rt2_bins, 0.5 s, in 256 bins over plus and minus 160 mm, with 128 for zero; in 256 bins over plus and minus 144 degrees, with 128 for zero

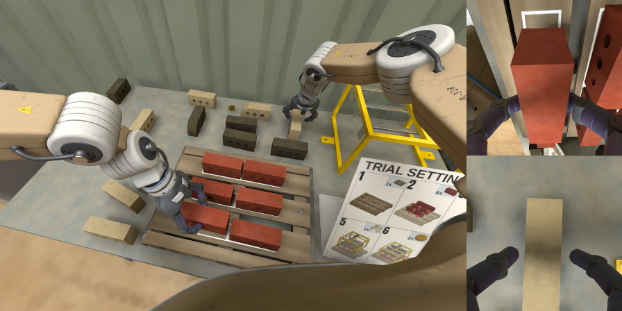R 571 -450 72, 31 -20 -93, -54 -84 0, 53, tips 0 -35 146, 0 34 147. L 278 -3 138, -19 -32 -93, 86 -50 0, 33, tips 0 25 145, 0 -25 146. Base. Camera 89 -25 612, 57 -19 -80, -31 -95 0

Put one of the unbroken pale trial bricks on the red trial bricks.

0 129 128 113 128 128 128 212 128 138 128 128 117 127 128 128 99 128 128 128 217 128 144 136 128 107 142 128 128 128
